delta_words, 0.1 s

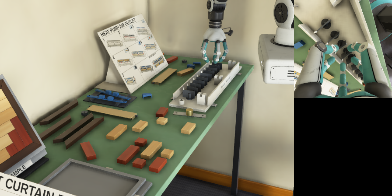R 296 594 1822, -4 100 -8, -40 -9 -91, 48, tips 0 -32 146, 31 -10 146, 19 26 146, -19 25 146, -31 -10 147. Base. Camera 688, -1 40 92, 100 3 0

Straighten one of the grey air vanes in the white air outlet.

R left 30 near 59 tipaway 2 ccw 2 tipright 1t500500500i500500500m500499500r500500500l500500500 B500500500
